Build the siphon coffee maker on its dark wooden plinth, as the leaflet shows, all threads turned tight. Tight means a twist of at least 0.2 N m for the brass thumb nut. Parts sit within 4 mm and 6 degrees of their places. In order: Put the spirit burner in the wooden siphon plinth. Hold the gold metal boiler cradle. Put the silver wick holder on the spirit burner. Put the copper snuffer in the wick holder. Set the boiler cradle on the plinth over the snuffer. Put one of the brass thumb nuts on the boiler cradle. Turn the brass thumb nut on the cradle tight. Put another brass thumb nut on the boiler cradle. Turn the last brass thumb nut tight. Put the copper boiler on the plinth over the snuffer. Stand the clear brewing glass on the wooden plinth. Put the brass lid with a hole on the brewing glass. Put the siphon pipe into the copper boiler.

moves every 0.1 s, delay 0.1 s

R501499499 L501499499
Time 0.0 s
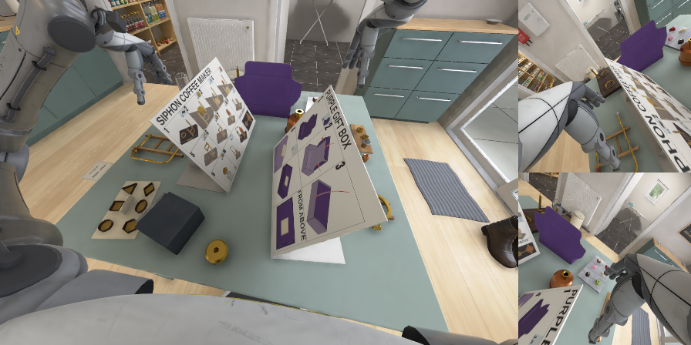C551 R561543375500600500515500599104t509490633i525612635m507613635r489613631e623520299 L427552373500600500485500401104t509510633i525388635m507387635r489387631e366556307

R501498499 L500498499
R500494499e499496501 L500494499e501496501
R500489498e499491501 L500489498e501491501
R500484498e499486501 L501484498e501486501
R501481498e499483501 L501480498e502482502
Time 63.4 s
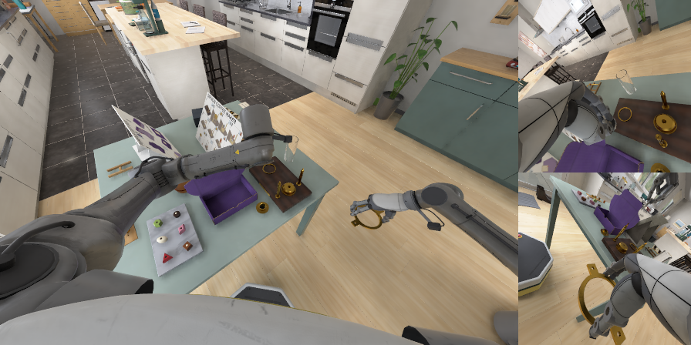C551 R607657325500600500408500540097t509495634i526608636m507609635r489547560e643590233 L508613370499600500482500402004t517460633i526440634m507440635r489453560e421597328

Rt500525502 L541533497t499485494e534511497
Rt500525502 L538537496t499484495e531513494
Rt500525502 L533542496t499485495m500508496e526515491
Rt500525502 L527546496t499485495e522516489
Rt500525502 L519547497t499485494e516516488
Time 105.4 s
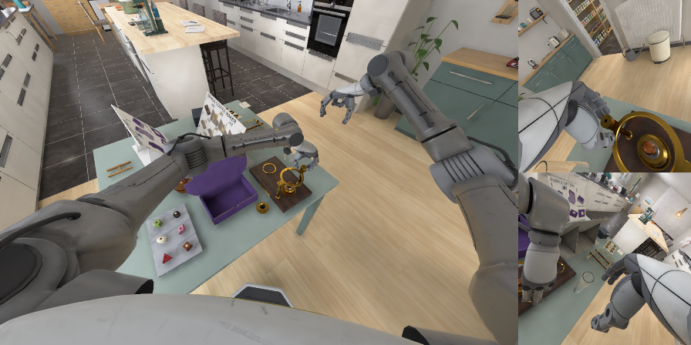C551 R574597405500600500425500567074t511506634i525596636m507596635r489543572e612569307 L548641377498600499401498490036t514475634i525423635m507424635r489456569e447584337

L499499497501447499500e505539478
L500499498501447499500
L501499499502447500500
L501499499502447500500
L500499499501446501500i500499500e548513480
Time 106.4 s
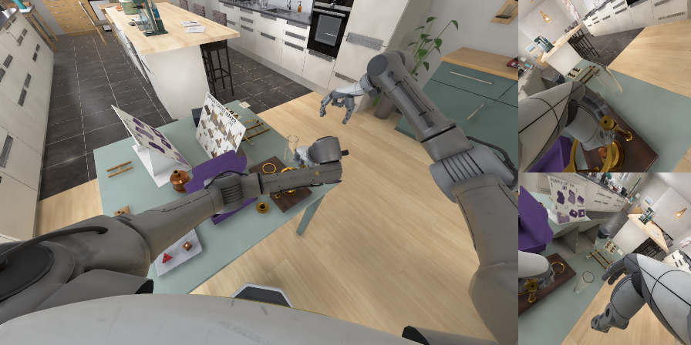C551 R574597405500600500425500567074t511506634i525596636m507596635r489543572e611569307 L548641377501600500533499406029t515471634i525426635m507428635r489457571e472603319

Lt500497500i500503500m500504500
Lt500497500i500503500m500504500
Lt500502500i500503500m500504500
Li500503500m500505500
L499499500500513500500i500503500m500499500
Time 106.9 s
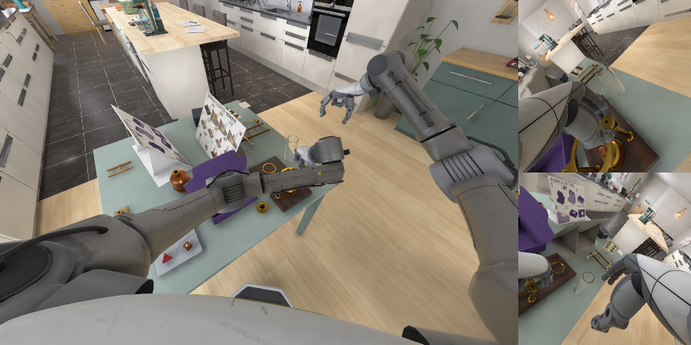C551 R574596405500600500425500567074t511506634i525596636m507596635r489543572e611569307 L548641376500600500534500406023t515471634i525430635m507433635r489457571e474602319

L499499500500534500500t500496499i500501500m500502499
L499499499500548499500t501488498i499503499m499505498r500499498e451498518
L499499499500553499500t502481495i499507498m499509496r500500497
L499499499500553499500t501481495i499508497m499510496r500500497
L499499499499553499500t501482495i499509497m500510496r500500497e460479520
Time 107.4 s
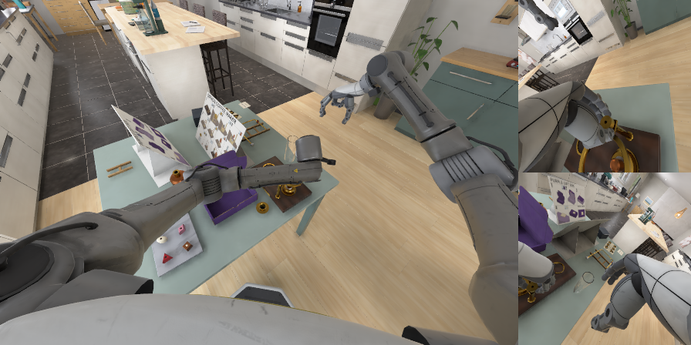C551 R574597405500600500425500567074t511506634i525596636m507596635r489543572e612569307 L548641377499600500465500406019t516468634i525432635m506434635r489456569e457601325

L499498499499554499500t501482495r500500497
L499498499499554498500t501483495r500500497
L499498499499552498500t501483495r500499497
L499499499499549499500t501483495r500499497
L499499499499548500500t500483495r500499497
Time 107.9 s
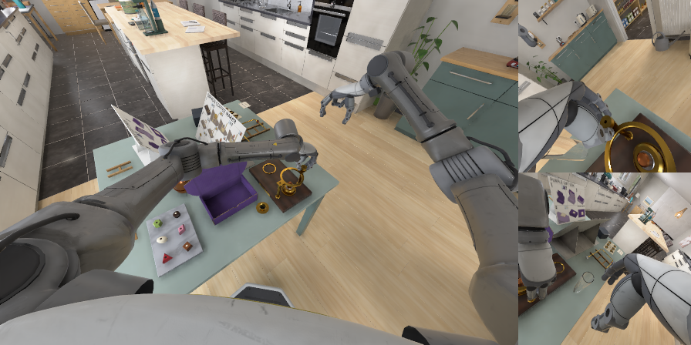C551 R574597405500600500425500567074t511506634i525596636m507596635r489543572e612569307 L548641377499600501403499475019t516467634i525432635m506434635r489456564e443586336

L499498499499549500500t500483495
L499498499498549499500t500490497i499505499m500506498
L499498498498544499500t500498500i500501500m500501500r500500501
L499498498499539500500t500501500i500500499m500499500
L499498497499530500500t500501500i500500499
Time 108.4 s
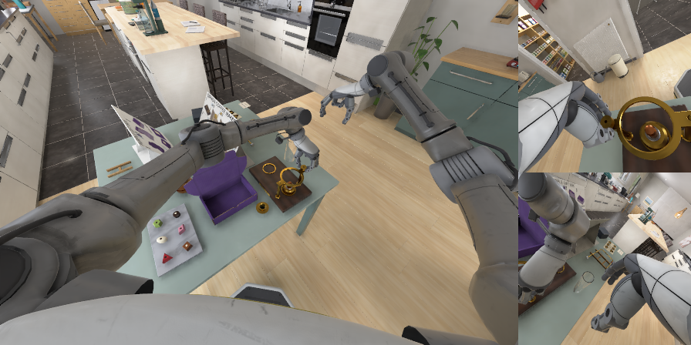C551 R574597405500600500425500567074t511506634i525596636m507596635r489543572e612569307 L548641377500600501417500555021t516468634i526431635m506433636r489455562e460575338

L498498496499516501500t500501500i500500499m500499500
L497498497500498501500t500501500m500499500
L497498499501481501500t499503500i500496501m500496500
L496499499500469500500t499506500i500494501m500492500r500501504
L497499498500462500500t499505500i500494501r500501506e450511508
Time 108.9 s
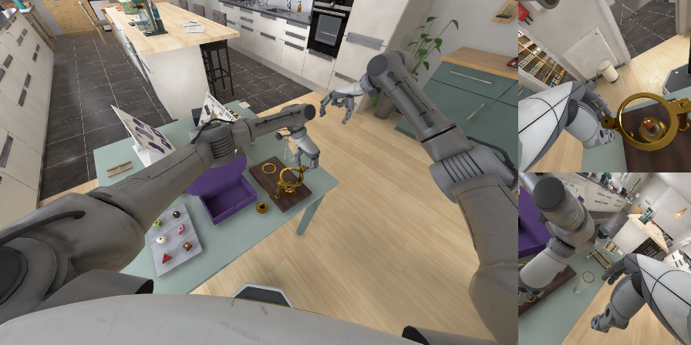C551 R574597405500600500425500567074t511506634i525596636m507596635r489543572e611569307 L548641377499600501418499558027t515471634i526428635m506430635r489455563e468573337

L498499498500457500500i500497500m500495500r500501506
L499499497500453499500r500500504e458514500
L500499497501451498500r500500503e468529491
L500499497501450498500
L500499498501448498500
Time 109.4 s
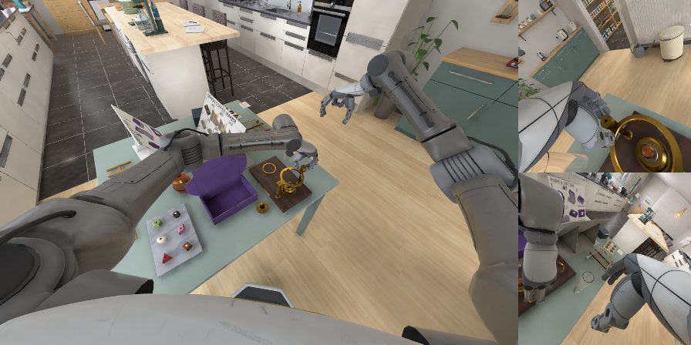C551 R574596405500600500425500567074t511506634i525596636m507596635r489543572e612569307 L548641377498600500402498480036t514475634i526423635m506423635r489456571e444580338

L500499498501447499500
L500499498501447499500
L500499498501446500500e533525482
L500499499501446501500
L500499499502446501500t500498500i500501500m500502500e550510483
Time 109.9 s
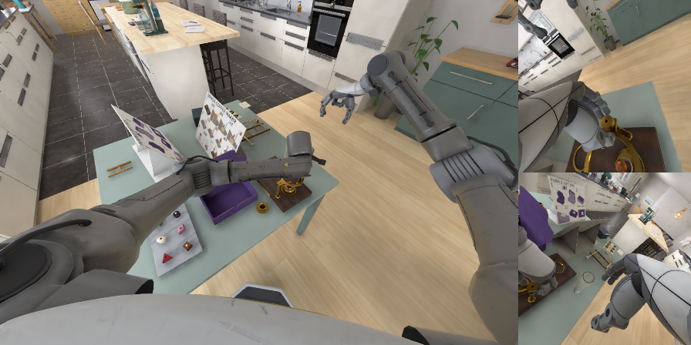C551 R574596405500600500425500567074t511506634i525596636m507596635r489543572e612569307 L548641377501600498461499408036t514475634i526423635m506423635r489456571e450598329

L500499499502446501500t501495500i500504500m500505500
L500498498501451501500m500505500
L499498497501471501500t501496500i500504500m500505500
L499499498501489502500t500501500i500504500m500505500
L498499499i500504500m500505500
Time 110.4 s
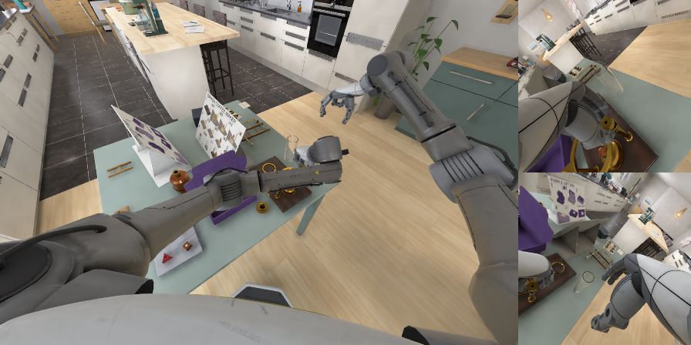C551 R574597405500600500425500567074t511506634i525596636m507596635r489543572e611569307 L547641377501600500533499406026t515471634i526428635m506429635r489456571e472601320

Li500504500m500505500
Li500504500m500505500
Li500504500m500505500
Lt500498500i499500500m500501499
Lt501492499i499502499m500503498r500500499
Lt501486497i499506498m500506497r500500497
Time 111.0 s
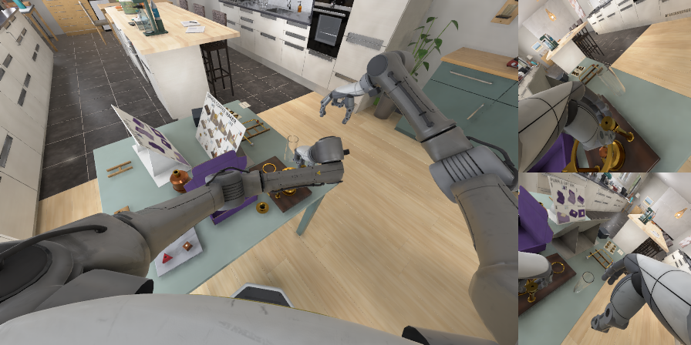C551 R574597405500600500425500567074t511506634i525596636m507596635r489543572e611569307 L548641377500600500534500406022t515472634i526432636m506435636r489456571e474601320

L499499499500503499500t502480494i499510497m500510495
L499499500500520499500t501482494r500500497e479499510
L499499500500539500500t501481495i498511497m499511496r500500497
L499498500500550500500t501482495r500500497e450494520
L500498499500553499500t501482495r500500497
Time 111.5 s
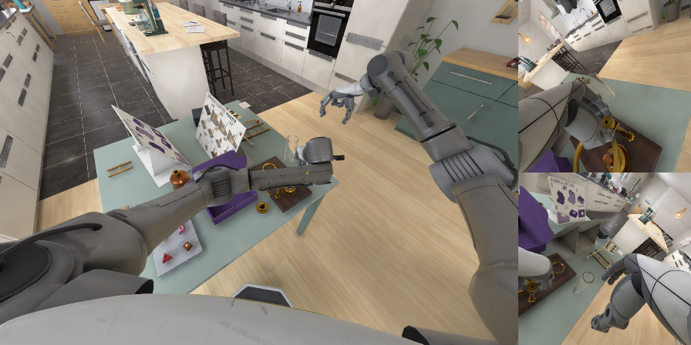C551 R574596405500600500425500567074t511506634i525596636m507596635r489543572e611569307 L548641377499600500498500400018t515469634i526433635m506437635r489456566e465601323

L500499499499554499500t501482495r500499497
L499499498499554499500t501482495r500499497e462475519
L499499498499553499500t501482495r500499497
L499499498499553499500t501482494r500499498
L498499498499552499500t501482494r500499498
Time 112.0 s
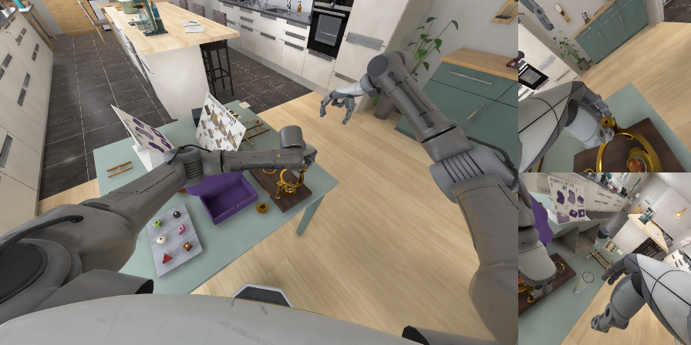C551 R574597405500600500425500567074t511506634i525596636m507596635r489543572e612569307 L548641377498600501416499446018t515468634i525433636m506437635r489455562e444591333

L498499498499550499500t501482494r500499499
L498499498498548499500t500483495
L498498498498548500500t500483495
L498498498499545500500t500491498i499506498m500505498
L498498498499541499500t500500499i500501500m500501500
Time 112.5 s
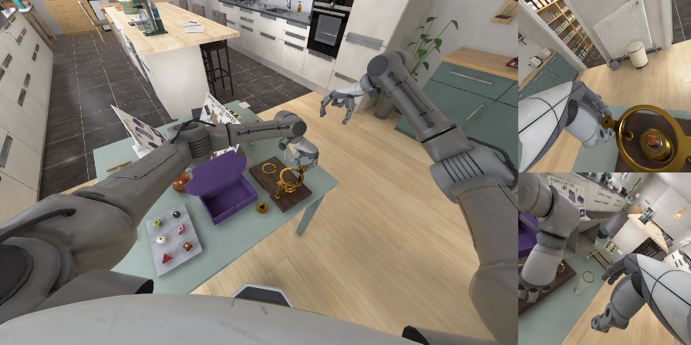C551 R574597405500600500425500567074t511506634i525596636m507596635r489543572e611569307 L548641377499600501405499532018t516468634i525432636m506437635r489454560e451575340

L497498498499537500500t500501500i500499500m500499500
L497499497499528501500
L498499496500514501500t500501500i500500499m500499499
L497499498501496501500t500501500
L496498499501479501500t499504500i500495500m500495500r500500501
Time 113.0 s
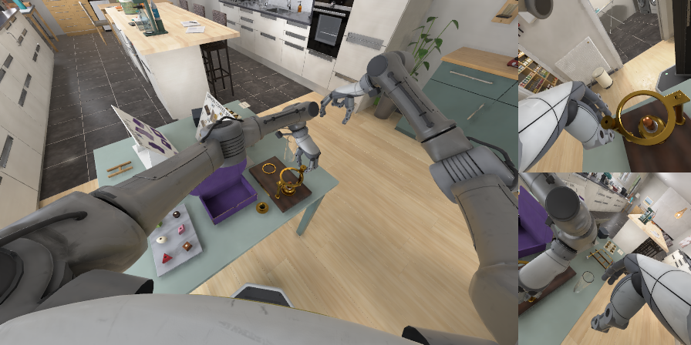C551 R574597405500600500425500567074t511506634i525596636m507596635r489543572e611569307 L548641377500600500430500571022t515470634i526430635m506435635r489454560e475570335

L496498499500469500500t499508500i500492500m500489500r500502505
L497499498500463500500t499506500m501488499r500501506e451508509
L499499498501458499500t500502501i500497500m501492500r500501506
L500499498501454499500m501498500r500501506e457508502
L499498497500453498500t500498500i500501500
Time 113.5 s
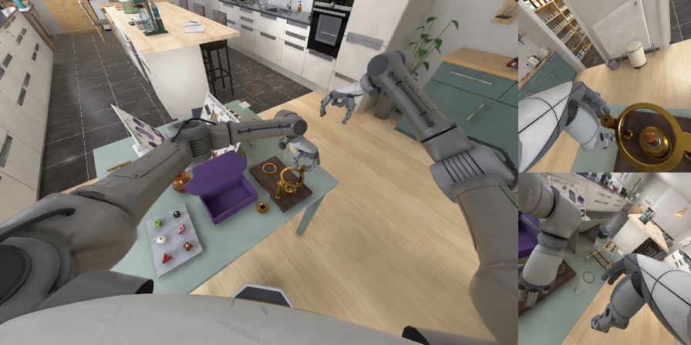C551 R574596405500600500425500567074t511506634i525596636m507596635r489543572e612569307 L548641377498600501401498516039t514477634i526423635m506422635r489455567e452574340

L500498496500454498500m500502500r500501503e480523492
L500499496501453498500m500501500e491534486
L500499497501448498500
L501499498501444498500
L501498498502443499500
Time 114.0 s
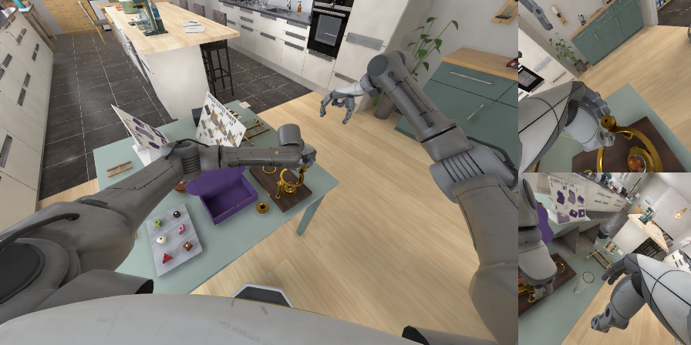C551 R574597405500600500425500567074t511506634i525596636m507596635r489543572e612569307 L548641377499600499426499433036t514475634i526423635m507423635r489457571e443587335

L501498498502442500500e544523481
L501498498502442500500
L500498498501443501500t500498500i500503500m500502500
L500499497501443501500t501496500i500505500m500505500e563495483
L500499497501451501500i500505500e552481493
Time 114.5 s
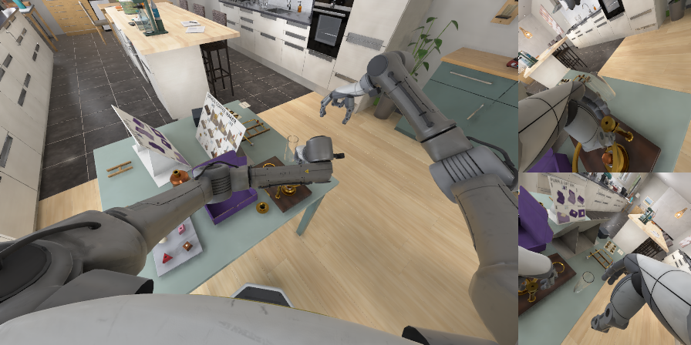C551 R574597405500600500425500567074t511506634i525596636m507596635r489543572e611569307 L547641377501600498520498402033t515474634i526425635m507424635r489457571e464599325

L500498498502472501500t501496500i500505500m500505500
L499497499i500505500m500505500
Lt501497500i500505500m500505500
Lt500501500i500505500m500505500
Li500501500m500505500
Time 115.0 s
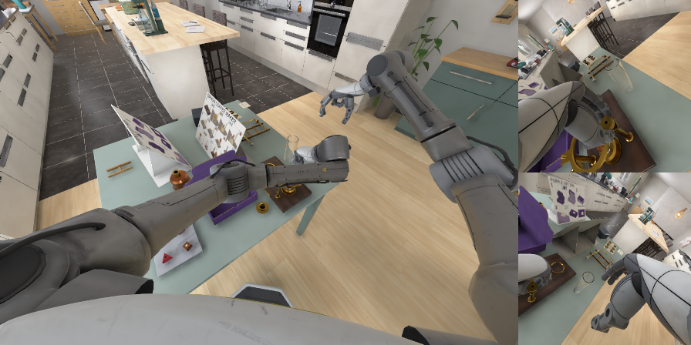C551 R574596405500600500425500567074t511506634i525596636m507596635r489543572e611569307 L548641377500600500553500415022t515470634i526432636m507433635r489457571e477595323

Lm500505500
Lt501493499i499505499m500502499
L500498499t501487497i499508498m500505497r500500497
Lt502481495i498511497m500508496
Lt501482495r500500497
Lt501481494i498511496m499509496r500500497
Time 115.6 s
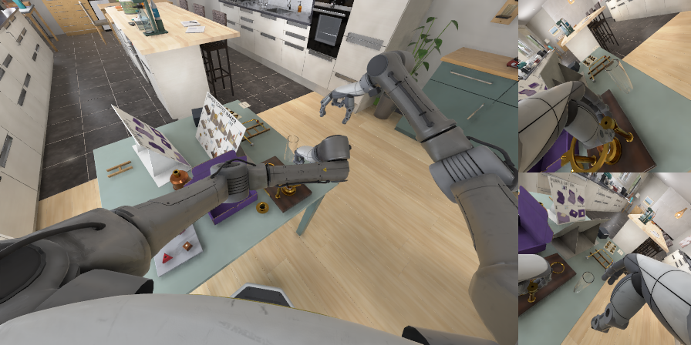C551 R574596405500600500425500567074t511506634i525596636m507596635r489543572e611569307 L548641377500600500553500415019t515469634i526434636m507435635r489457568e478594323

L500498499500501500500t501481494r500500497
L500498499500518500500t501481494r500500497
L500498500500541500500t501481495r500499497e457499518
L499498500500554499500t501481494r500499497
L499498499499557499500t501481494r500499497e443489522
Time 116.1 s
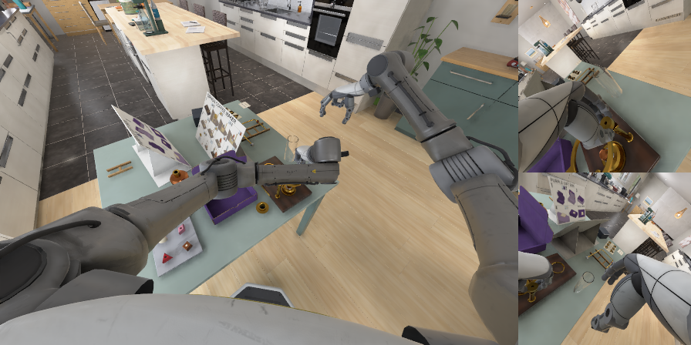C551 R574596405500600500425500567074t511506634i525596636m507596635r489543572e611569307 L548641377499600500517501401019t515469634i526434636m506435635r489456564e469595326

L499499499499558499500t501481494r500499498
L499499499500558499500t501481494e454477518
L499498499500558499500t501481494r500498499
L499498498499558499500t501481494
L499498499498553499500t501481494
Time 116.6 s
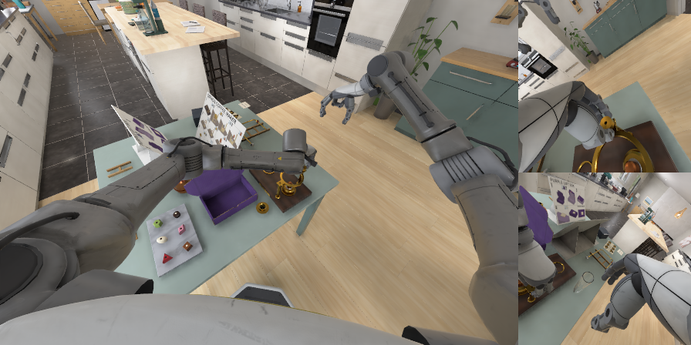C551 R574597405500600500425500567074t511506634i525596636m507596635r489543572e612569307 L548641377498600501423499436018t515469634i526434636m506435635r489454561e445585336

L498498499499546498500t500481494
L498498500499542499500t500481494
L498498500499542500500t500482494
L499498500499543500500t500482494i498512496
L499498500499541499500t500490497i499507498m500505498
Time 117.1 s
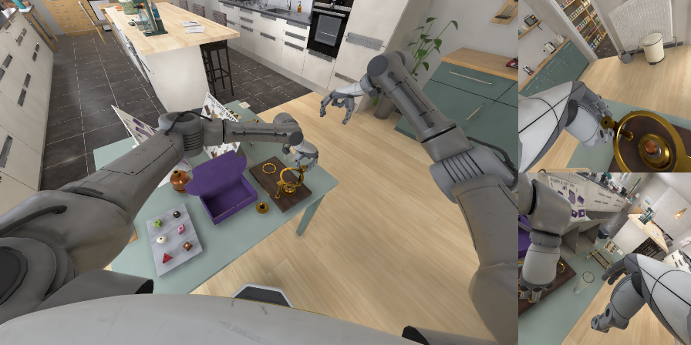C551 R574597405500600500425500567074t511506634i525596636m507596635r489543572e612569307 L548641377499600501401499513018t515468634i526434636m506435635r489453561e447569342

L499498499499538499500t500499500i500501500m500501500
L499498500500536500500t500501500i499500500m500499500
L499498499500532500500i499500500
L498499496499520501500t500501500i499501499m500499500
L497499496500504501500t500502500i500501499m500498500e517502494
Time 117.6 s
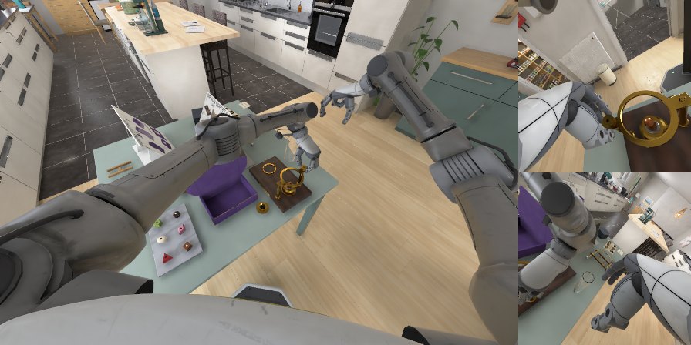C551 R574597405500600500425500567074t511506634i525596636m507596635r489543572e611569307 L549641377501600500428501570022t515470634i526430636m506434635r489453561e472569337

L496498497500486501500t499505500i500497499m500495500e474512506
L495498498500473501500t499508500i500491499m500490500r500502505e454514511
L496499498500467500500t499505500i499492500r500501506e451510509
L498499497500463499500t500502500i500496500r500501506
L499499497500460499500t500499500r500501505
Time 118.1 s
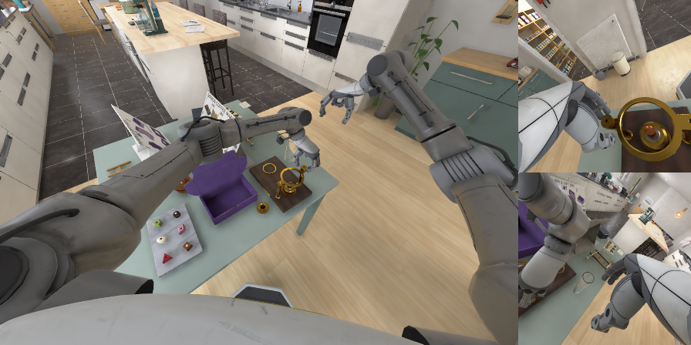C551 R574596405500600500425500567074t511506634i525596636m507596635r489543572e612569307 L548641377499600500408499539038t514477634i526423635m506424635r489455566e460572339

L499499498501458499500m501499500r500502504e465498504
L499499498501458499500r500501503
L499499497500459499500
L499500497500456499500r500500501
L500500498501449499500
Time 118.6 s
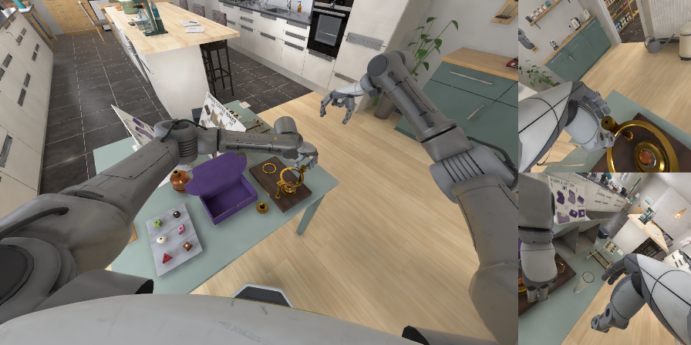C551 R574597405500600500425500567074t511506634i525596636m507596635r489543572e612569307 L548641377498600499406498466037t514476634i526423635m507423635r489456571e443574341

L500500498501444499500
L500500498502443499500
L500500499502443500500e542525483
L500499499501443501500
L500499499501442501500t500498500i499502500m500503500
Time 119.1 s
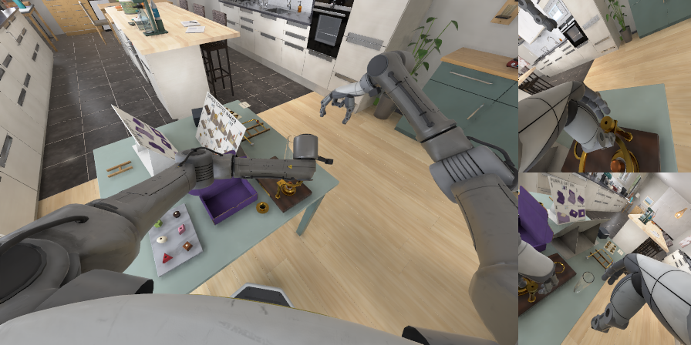C551 R574596405500600500425500567074t511506634i525596636m507596635r489543572e612569307 L548641377501600499479499402037t514476634i526423635m507423635r489457571e452591332

L499500498501442502500t501496500i499504500m500505500e565504477
L499500496501451502500i500504500m500505500e556492483
L499499496501472502500t500497500i500504500m500505500
Lt500498501i500504500m500505500
L497499499t500497500i500504500m500505500
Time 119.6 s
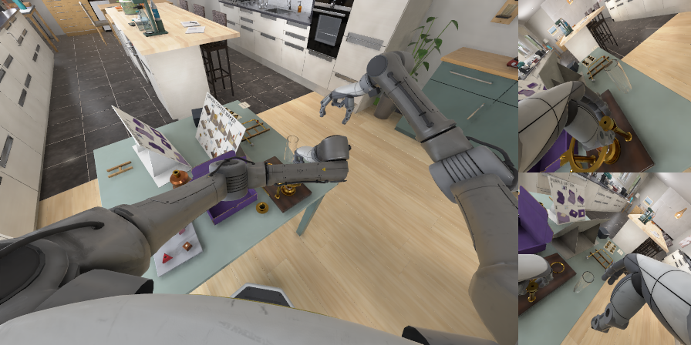C551 R574597405500600500425500567074t511506634i525596636m507596635r489543572e611569307 L548641377501600500553500415027t515472634i526428635m507430635r489457571e476593324

Lt501496500i500504500m500505500
Lt501495500i500504500m500505500
L500499499500501500500t500501500i500505500m500501500
L500499499500517500500t500497499i500501499m499503498
L499499499500538500500t501489497i499504498m499506497r500500498
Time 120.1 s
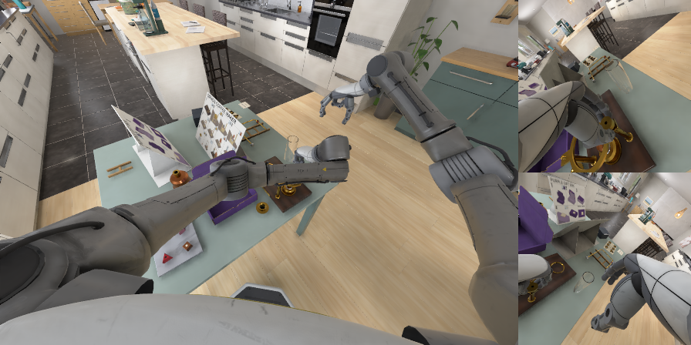C551 R574597405500600500425500567074t511506634i525596636m507596635r489543572e611569307 L548641377500600500550500414022t515471634i526433636m507433636r489457571e477593324

L498499499500550500500t502481495i498508497m499510496r500500497e447495522
L498499499500553499500t502480494i498509497m500511496r500500497
L499498500499553499500t501481494r500500497
L499498500499553499500t501481494i499509497r500500497e457481516
L499498499499553499500t501481494r500500497
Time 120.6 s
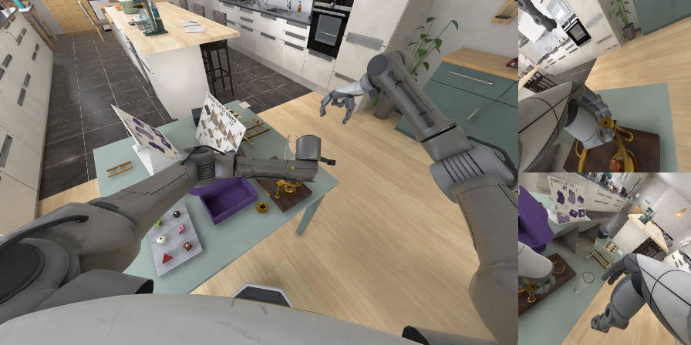C551 R574596405500600500425500567074t511506634i525596636m507596635r489543572e612569307 L548641377499600500463500407019t515468634i525433635m507434635r489456567e454590333

L499498499499553499500t501481495r500500497
L499499499499550499500t501481494r500499497e486463515
L498499499499547499500t501481494r500499497
L498498500499544499500t501481494
L499498501499541499500t501482494r500499498
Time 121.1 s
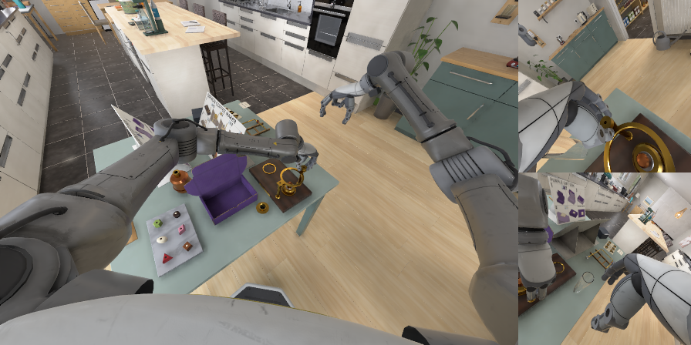C551 R574597405500600500425500567074t511506634i525596636m507596635r489543572e612569307 L548641376499600501404499473019t516468634i526433635m507434636r489456562e443573341

L499498501499541499500t500484495i499508498m500509496
L499498500499544500500t500493498i499503499m500504498r500499500
L499498500499547500500t500501500i499500500m499500500r500501501
L500498499499536500500m499500500
L500499497t500501500i500501499m500499500
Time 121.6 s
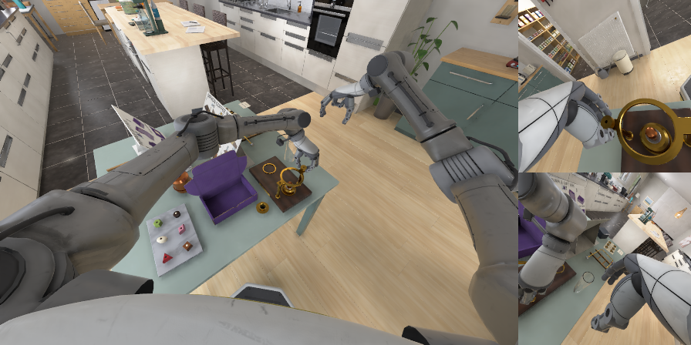C551 R574597405500600500425500567074t511506634i525596636m507596635r489543572e612569307 L549641377500600501413500549021t515469634i526431635m506433636r489455562e458569341

L498499498499489501500t500501500i500500499
L496498499500465501500t500501500i500498500m500497500
L496498499500456500500t499505500i500493500m500493500r500500502e457491509
L498498498500457499500i500492500m500491500r500501505e467489506
L500499498500459499500i500493500m500494500r500501506e477498502
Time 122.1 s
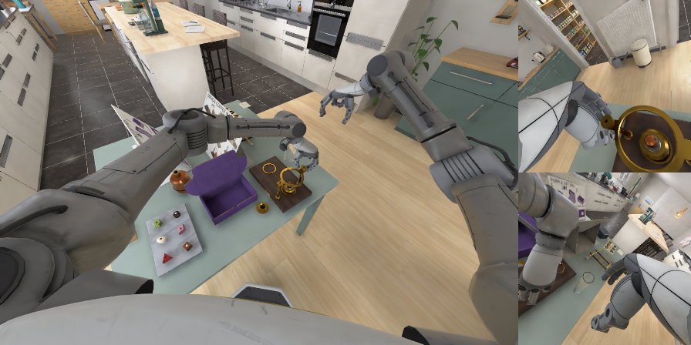C551 R574596405500600500425500567074t511506634i525596636m507596635r489543572e612569307 L548641377498600500401498511030t515473634i526426635m507428636r489456563e451567342

L501499497500460499500t500501500i500498501r500500506
L500499497501460498500r500500504e487527493
L499499498501457498500i500502500r500500503
L499499499501452499500
L500499499501448500500
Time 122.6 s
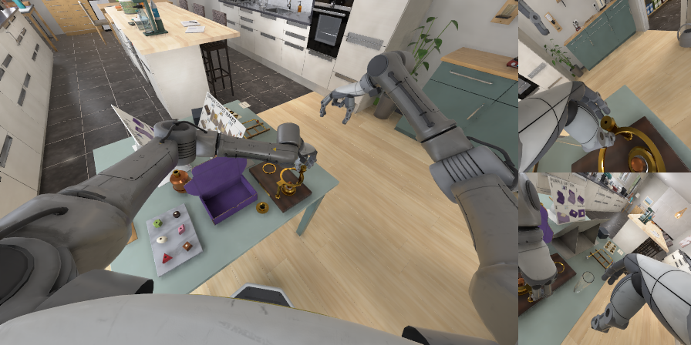C551 R574597405500600500425500567074t511506634i525596636m507596635r489543572e612569307 L548641377500600499420499440036t514475634i526423635m507424636r489457571e442574340

L500499499501446500500
L500499499502446500500e542522485
L500499499502446501500
L500499499501446501500t500498500i500502500m500504499
L499499498500446501500t501496500i500504500m500506499e560506479
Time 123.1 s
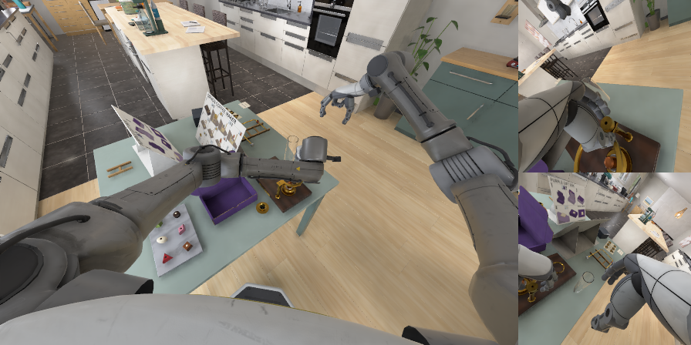C551 R574597405500600500425500567074t511506634i525596636m507596635r489543572e612569307 L548641377501600499504499400036t514475634i526424635m507424636r489457571e458589333

L499499497501455502500i500504500m500505500
L499499497501474502500t501496500i500504500m500504500
L498499498t501497500i500504500m500504500
Lt500497500i500504500m500505500
Lt501497500i500505500m500499500
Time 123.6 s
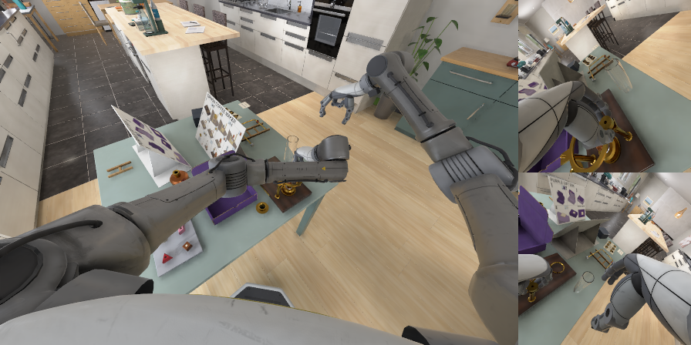C551 R574597405500600500425500567074t511506634i525596636m507596635r489543572e611569307 L548641377501600500553500415024t515470634i526430635m507431635r489457571e476591325

Lt500501500i500505500m500498500
L499499499500501500500t500497499i499501499m500502499
L499499499500519500500t501489497i499504498m500507498r500500498
L499499500500541500500t501487497i499505498m500508498r500500497e458497519
L498499500500554500500t501488497i499506498r500500497
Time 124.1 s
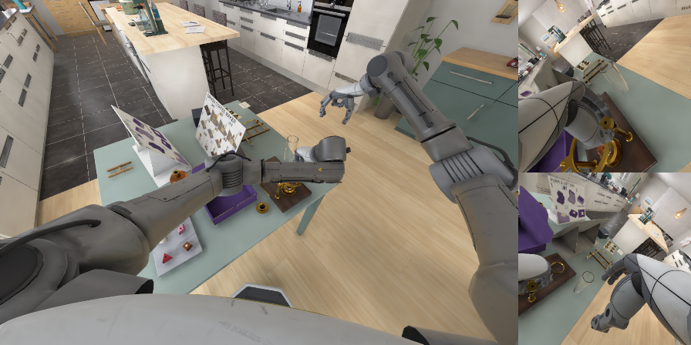C551 R574597405500600500425500567074t511506634i525596636m507596635r489543572e611569307 L548641377500600500536500407020t515468634i526432635m507432635r489457570e473591327

L498498500500557499500t501486496i499506498m500507497r500500497e445486521
L499498500499557499500t501484495i499507498m500507497r500500497
L499499499499558499500t501482495m500508497r500500497e456477516
L499498499499558499500t501481495i498508498r500500497
L499499499499557499500t501484496i498507498
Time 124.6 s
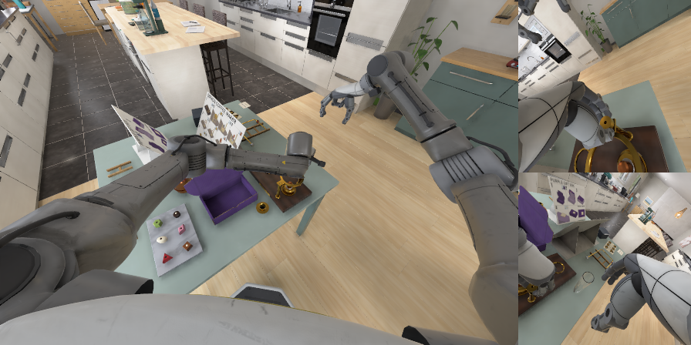C551 R574596405500600500425500567074t511506634i525596636m507596635r489543572e612569307 L548641377498600500438499421019t516468634i526433635m507433635r489457565e448583337

L499499500499551498500t500494498i499503499m500504498r500499500
L499498500499544498500t500501500i501500500m500501500r500500502
L499498500499537499500m500499500
L499498500499525499500t500501500i500499500
L499498499499510499500m500499500
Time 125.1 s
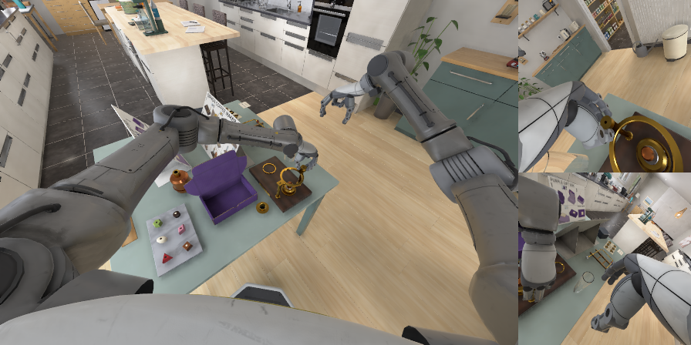C551 R574596405500600500425500567074t511506634i525596636m507596635r489543572e612569307 L548641377499600501400499491022t515470634i527432635m507432635r490457566e445565343

L498498499500490500500t500502500i500498500m500498500
L498498499500473500500t499506500i500494500m500493500r500500501e492511498
L499499497500464500500i500493500m500492500r500500503
L499500497500456499500t500503500r500500504
L499500499501447499500r500500504
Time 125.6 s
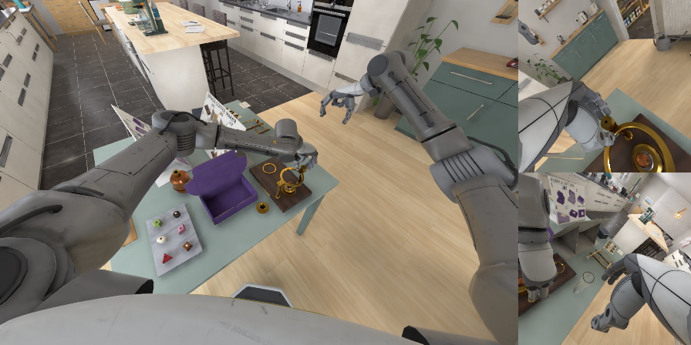C551 R574596405500600500425500567074t511506634i525596636m507596635r489543572e612569307 L548641377499600499409499458035t514475634i526425635m507425635r489457568e443568342

L500499500501443500500i499500500
L500499499501442500500e535530485
L500499498501443500500
L500499498501443501500m500501500
L499499498501442502500t501496500i500504500m500504500e561511480
